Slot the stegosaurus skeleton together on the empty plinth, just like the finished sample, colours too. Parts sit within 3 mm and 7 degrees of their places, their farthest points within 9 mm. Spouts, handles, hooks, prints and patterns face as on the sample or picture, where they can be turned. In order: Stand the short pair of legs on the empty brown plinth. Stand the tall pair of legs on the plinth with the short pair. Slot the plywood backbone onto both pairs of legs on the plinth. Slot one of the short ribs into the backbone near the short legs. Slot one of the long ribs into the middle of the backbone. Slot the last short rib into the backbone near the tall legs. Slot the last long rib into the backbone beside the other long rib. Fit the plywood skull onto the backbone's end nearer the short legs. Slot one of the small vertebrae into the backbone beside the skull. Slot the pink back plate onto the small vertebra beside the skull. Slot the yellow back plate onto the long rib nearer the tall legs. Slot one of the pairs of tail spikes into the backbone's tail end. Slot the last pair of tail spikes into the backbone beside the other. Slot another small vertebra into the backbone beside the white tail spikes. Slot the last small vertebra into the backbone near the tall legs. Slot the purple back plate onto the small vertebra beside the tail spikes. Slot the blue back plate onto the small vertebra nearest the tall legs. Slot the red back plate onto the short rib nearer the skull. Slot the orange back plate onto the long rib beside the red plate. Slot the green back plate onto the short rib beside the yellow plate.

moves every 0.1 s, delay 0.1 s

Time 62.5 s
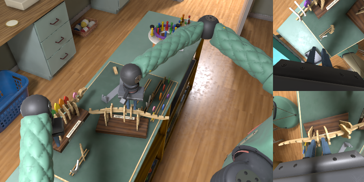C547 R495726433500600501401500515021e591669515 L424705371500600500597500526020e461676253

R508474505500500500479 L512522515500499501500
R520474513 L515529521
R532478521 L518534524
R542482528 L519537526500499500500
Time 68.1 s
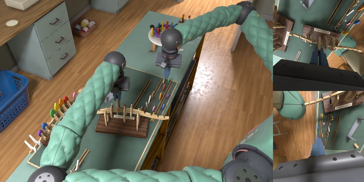C547 R536705463500600500401500515000e639661535 L479716436500600498599500485006e443669317

L501507500
hold
hold
hold
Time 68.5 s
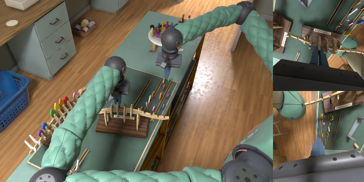C547 R536705463500600500401500515000e639661535 L479720436500600498599500485006e443671316

L501500499
L501501498
L501504498
L502506499
L502507500
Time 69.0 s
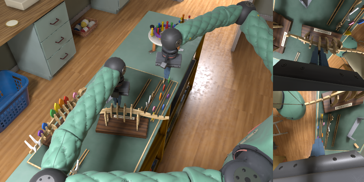C547 R536705463500600500401500515000e639661535 L479722436500600499599500485006e443672316

L502506500
L501507500501500500500
L501509499
L501508499
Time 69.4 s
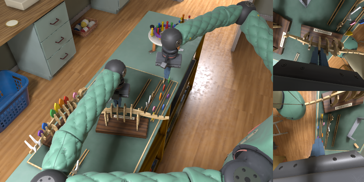C547 R536705463500600500401500515000e639661535 L479724436500600499599500485006e442673316

L501509499
L502507499
L502506499
hold
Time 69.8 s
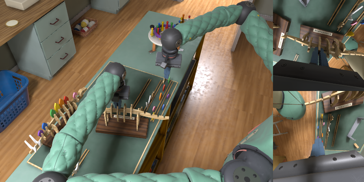C547 R536705463500600500401500515000e639661535 L479727436500600500599500485006e442674315

hold
hold
L502502499
L502500499500500500515
hold
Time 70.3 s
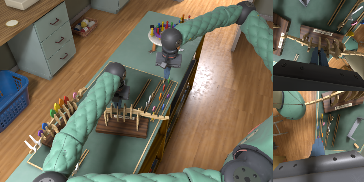C547 R536705463500600500401500515000e639661535 L479727436500600500599500486006e442674315

hold
hold
L502496500
L502491500
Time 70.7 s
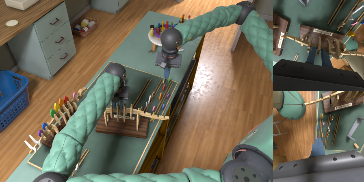C547 R536705463500600500401500515000e639661535 L479728435500600500599500486021e442675315

L501486501
L501481505500499500500e500492509
L500478510500499500515e500491514
L499482520500498500500e500492523
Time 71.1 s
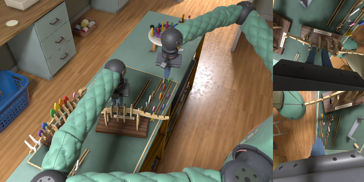C547 R536704463500600500401500515000e639661535 L479721437500600500599500486021e443671317

L498489529500496500500
R501499500 L497500538500495500500
L496507544500494501500
L496514548500494501500
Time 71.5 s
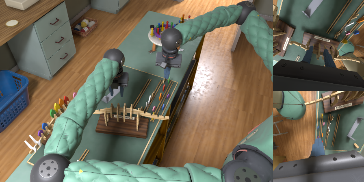C547 R536705463500600500401500515000e639661535 L477719450500600500600500492036e443670326

L496517550500494500500e505509551
L496519552500493500500e508508554
Re498501500 L496520553501493501500e511510552
L496521553501493501500e512512554
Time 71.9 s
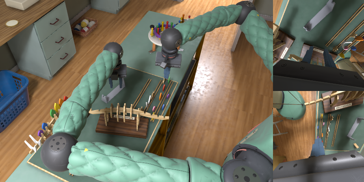C547 R536705463500600500401500515000e639661535 L475727470500600499600500501036e444672345

L496519551501494500500
L496520552501494500500
L495519552501493501500
L495520552501493501500
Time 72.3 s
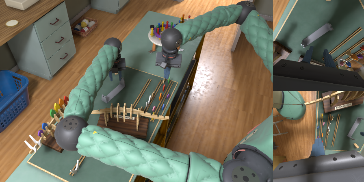C547 R536705463500600500401500515000e639661534 L472736492500600499599500510036e449676365

L495519551501494501500e523515552
L495520552501494500500e527514555
L495519551501493500500e530514554
L495520551501493501500
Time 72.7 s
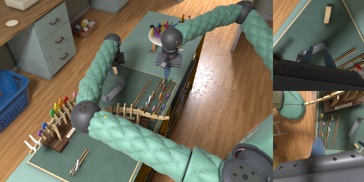C547 R536705463500600500401500515000e639660534 L470745514501600499598500520036e457680385

L495519549501494501500
L495517543501494501500
L496514537501495501500
L497511530501496501500
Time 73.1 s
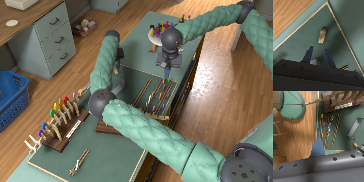C547 R537705463500600500401500515000e639660535 L468754535500600499596500529036e473687408

L497508523501497500500
L497504514
L499502508
L499500502500499501500
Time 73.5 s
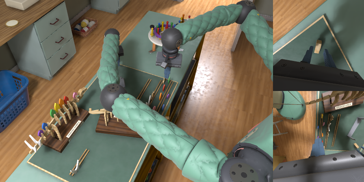C547 R537705463500600500401500515000e639660534 L467757543500600500595500532036e480689416

hold
hold
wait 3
L499498498
L499498497
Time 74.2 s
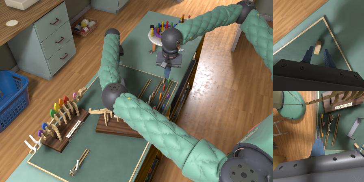C547 R537705463500600500401500515000e639660534 L467757543500600499595500532036e481689417

hold
hold
hold
L500503499
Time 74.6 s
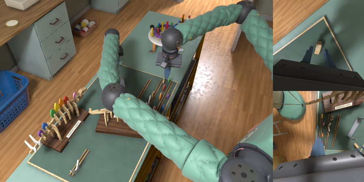C547 R537705463500600500401500515000e639660535 L466757543500600499595500533036e481689417

L500508499
L500513498501500499500e510511509
L500515498
L499512498
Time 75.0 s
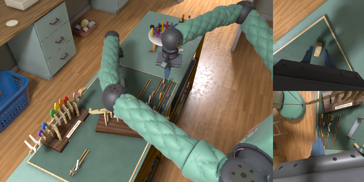C547 R537705463500600500401500515000e639660534 L466761543500600500595500533036e481691417

L501507499
hold
L501499498
L500498498500500500464
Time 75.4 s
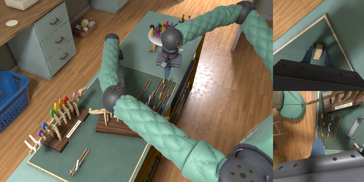C547 R537705463500600500401500515000e639660534 L466765543501600500595499533036e481693417

hold
hold
hold
hold
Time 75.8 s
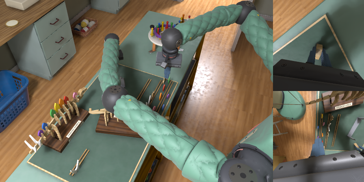C547 R537705463500600500401500515000e639661534 L466765543501600500595499533018e481693417

hold
R499499498 L500497498
R496501495 L500493498
R491503490 L500487498
R483508482 L500482495501502500500
R475512475 L499480490500504500500
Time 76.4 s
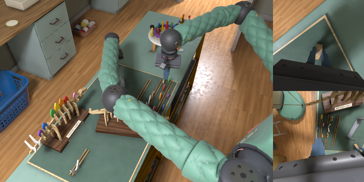C547 R534706461500600500401500515000e633661533 L466762543500600500595500532018e480691416

R467517469e455509488 L496482482500508499500
R462519465e449509484 L495485476500513499500
R461520463e449510482 L494488471501517498500
R463520464e452514481 L494489468500518498500
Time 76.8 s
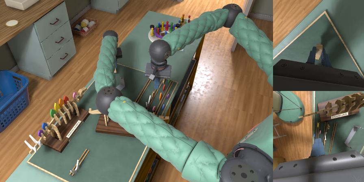C547 R522712450500600500401500515000e619662529 L465756537501600500598499521018e474688409

R466518468 L493489467500519498500
R470516471 L494488466500519499500
R477515478 L494489466499519499500e485499477
R484514484 L494489466499520498500e487498478
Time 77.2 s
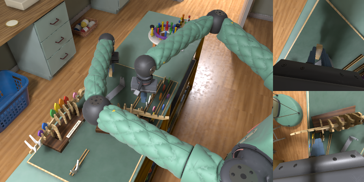C547 R506721435500600500401500515000e598667519 L462752522503600500600497491018e462686393

R492510492 L494489467499519498500
R498506497 L494488467499519498500
R502506499 L495492467499519499500
L494490467499519499500
